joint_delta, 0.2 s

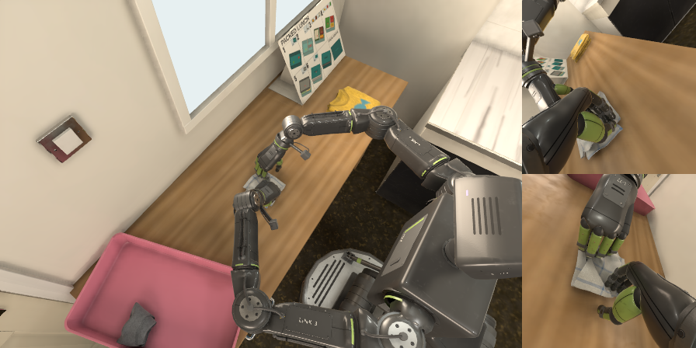R joints 84 27 -88 70 102 -59 -33, 577 -74 18, -2 -7 -100, 34 94 -8, 37, tips 15 21 125, 21 73 125, 4 73 125, -12 73 121, -28 75 109. L joints 83 30 -90 82 111 -55 -59, 516 29 15, 15 -6 -99, 16 99 -3, 0, tips 16 -42 122, 21 -56 124, 4 -57 124, -12 -55 122, -27 -56 109. Torso joints 285. Base. Camera 275 387 980, 30 -39 -87, -80 -60 -1

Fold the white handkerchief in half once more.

R517502507505502478510501t500500500i500502500m500501501r500500500l501500499 L500500499501499500501500t500491497i500506498m500502499r500501500l500501500 B500500500
